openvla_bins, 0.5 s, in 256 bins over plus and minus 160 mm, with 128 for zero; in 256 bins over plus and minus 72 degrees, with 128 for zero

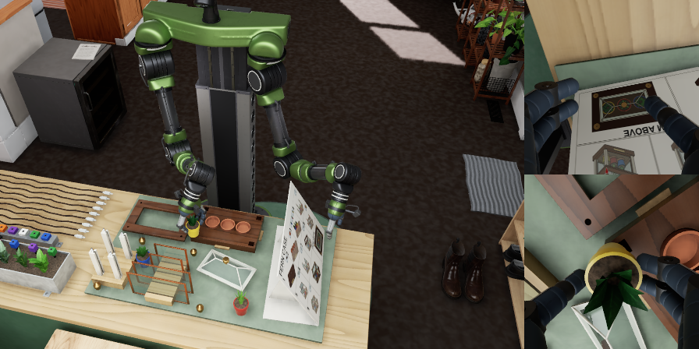R -266 193 1775, -2 72 69, 67 -50 54, 45, tips 0 -31 145, 12 31 146, -12 32 147. L 268 202 1752, -1 72 70, -44 62 -65, 63, tips 0 41 145, 12 -39 147, -12 -40 147. Base. Camera 2301, 1 -72 -69

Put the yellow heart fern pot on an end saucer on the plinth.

167 101 157 129 110 110 62 128 128 128 128 128 128 128 128 128 128 128 128 128 128 128 128 128 128 128 128 128 128 128 128 128 128 128 128
